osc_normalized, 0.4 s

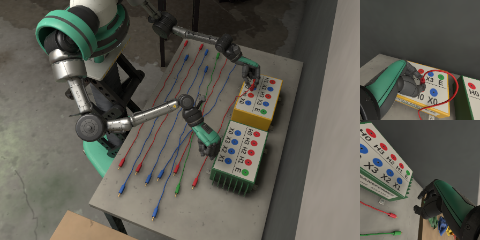R 571 -282 174, 7 -40 -92, 98 -14 14, 10, tips 15 29 124, 15 64 126, 6 44 74, -9 40 66, -21 39 60. L 646 125 159, 36 -53 -77, -84 -55 0, 2, tips 16 -35 124, 16 -59 126, 6 -45 65, -10 -42 58, -22 -41 53. Base. Camera 666 -858 1209, -19 54 -82, 94 35 1

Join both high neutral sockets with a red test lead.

[-0.123, -0.158, -0.453, -0.441, 0.077, 0.073, 0.79, 0.000, 0.000, 0.000, 0.000, 0.000, 0.000, 0.000, 0.000, 0.000, 0.000, 0.000, 0.000, 0.000, 0.000, 0.000, 0.000, 0.000, 0.000, 0.000, 0.000, 0.000, 1.00, 0.000, 0.000, 0.000, 0.000, 0.000, 0.000, 0.000, 0.000, 0.000, 0.000, 0.000, 0.000, 0.000, 0.000, 0.000, 0.000, 0.000, 0.000]
